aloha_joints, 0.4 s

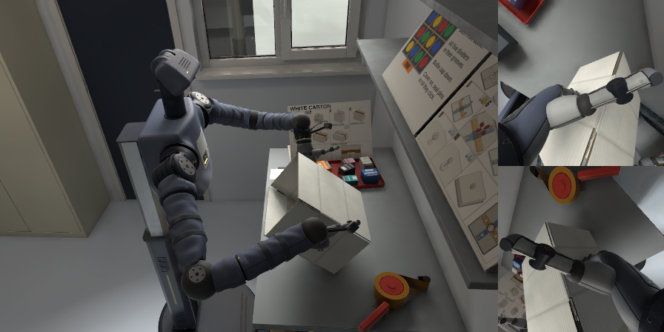R joints 36 66 -33 102 106 -73 112, 504 -246 268, 9 98 -19, 14 -20 -97, 91, tips 122 4 33, 21 106 124, 4 115 123, -13 107 121, -29 103 103. L joints 50 36 -49 105 83 -73 137, 514 15 260, -1 -98 -20, -15 -20 97, 91, tips 122 -4 33, 21 -108 123, 4 -111 124, -13 -107 122, -29 -103 103. Torso joints 829. Base. Camera 353 -1091 1095, -6 82 -57, 100 2 -8
[0.877, 0.631, -0.862, 1.827, 1.443, -1.281, 2.388, 0.95, 0.122, -0.004, 0.033, 0.021, -0.108, 0.123, 0.004, -0.111, 0.124, -0.013, -0.107, 0.122, -0.029, -0.103, 0.103, 0.634, 1.155, -0.585, 1.776, 1.858, -1.272, 1.951, 0.95, 0.122, 0.004, 0.033, 0.021, 0.106, 0.124, 0.004, 0.115, 0.123, -0.013, 0.107, 0.121, -0.029, 0.103, 0.103, 0.829, 0.000, 0.000, 0.000]

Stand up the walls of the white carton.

[0.990, 0.529, -0.867, 1.542, 1.660, -1.497, 2.386, 0.78, 0.123, -0.003, 0.034, 0.021, -0.104, 0.125, 0.004, -0.104, 0.126, -0.013, -0.107, 0.122, -0.028, -0.104, 0.102, 0.858, 0.955, -0.699, 1.550, 1.870, -1.569, 2.150, 0.80, 0.123, 0.004, 0.033, 0.021, 0.101, 0.126, 0.003, 0.109, 0.125, -0.013, 0.107, 0.121, -0.028, 0.105, 0.102, 0.829, 0.000, 0.000, 0.000]
